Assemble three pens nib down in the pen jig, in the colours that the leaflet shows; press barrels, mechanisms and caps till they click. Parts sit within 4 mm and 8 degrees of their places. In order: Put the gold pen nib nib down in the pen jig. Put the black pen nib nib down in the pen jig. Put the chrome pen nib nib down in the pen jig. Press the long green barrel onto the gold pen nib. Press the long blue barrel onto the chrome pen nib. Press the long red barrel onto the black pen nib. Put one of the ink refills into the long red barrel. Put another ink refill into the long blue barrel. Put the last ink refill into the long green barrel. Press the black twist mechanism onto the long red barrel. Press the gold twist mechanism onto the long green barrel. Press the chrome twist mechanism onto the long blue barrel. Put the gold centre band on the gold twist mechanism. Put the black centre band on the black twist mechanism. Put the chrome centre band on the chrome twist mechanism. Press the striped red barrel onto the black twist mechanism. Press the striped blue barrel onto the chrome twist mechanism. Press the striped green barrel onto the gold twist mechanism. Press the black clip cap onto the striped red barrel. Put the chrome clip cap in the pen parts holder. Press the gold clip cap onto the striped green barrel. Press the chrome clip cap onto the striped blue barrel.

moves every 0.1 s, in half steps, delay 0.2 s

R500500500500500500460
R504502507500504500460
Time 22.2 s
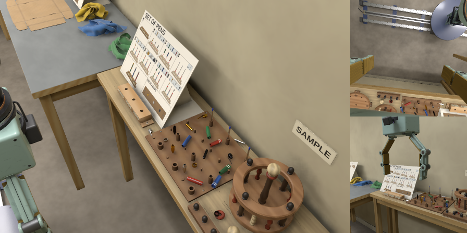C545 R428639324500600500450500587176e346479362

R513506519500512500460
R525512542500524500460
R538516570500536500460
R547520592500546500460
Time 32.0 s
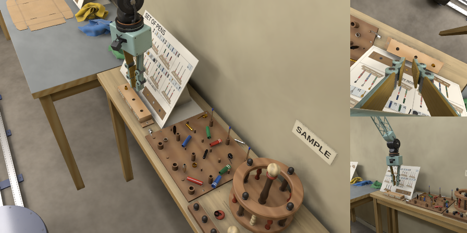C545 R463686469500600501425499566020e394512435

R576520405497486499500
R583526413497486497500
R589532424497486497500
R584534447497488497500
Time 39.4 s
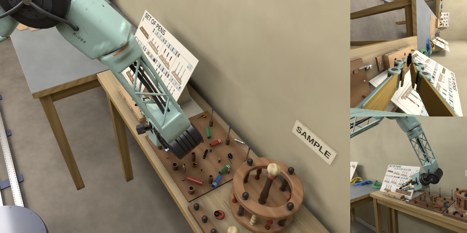C545 R468691450467539586513412545011e438555380

R489512512499554561500
R489514512501554561500
R487516511503554560500
R489518510505552559500
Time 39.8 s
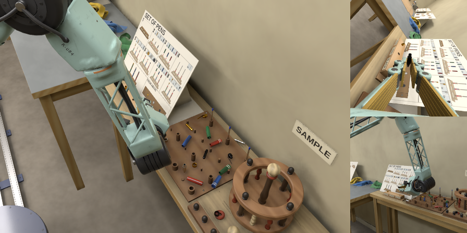C545 R465693453488530595565430530011e438556376

R489522510508552561500
R489526512509550560500
R491528509512550555500
R492528507511542547500
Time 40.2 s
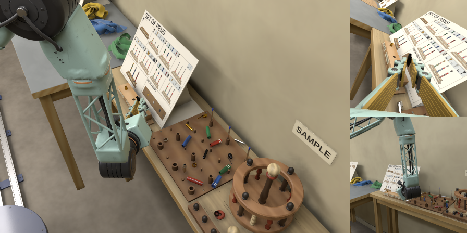C545 R463698455514526596594467495011e440559376

R495526504510534537500
R497522503505520522500
R499518503
R501510502
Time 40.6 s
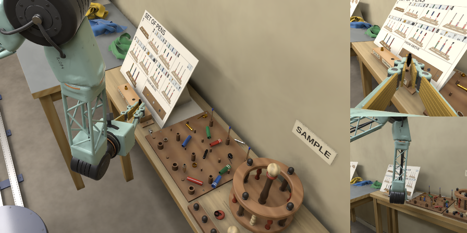C545 R462703457533526591594499466011e442564380

R501504502500498500500
R500500500
hold
R500502500
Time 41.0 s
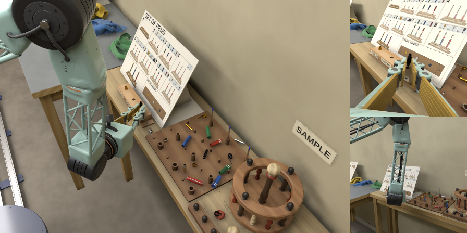C545 R461705457533526591594500465011e443565380

R500510500
R500520500497500499500
R500524500
R501526502494500500500
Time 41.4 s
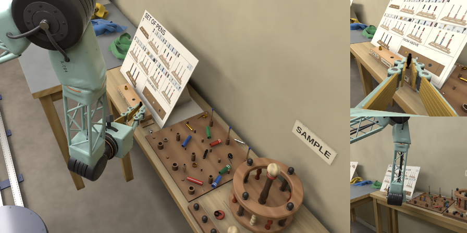C545 R462705457534525591594500465011e444567380

R501522502
R501516502
R501510502
R501506502
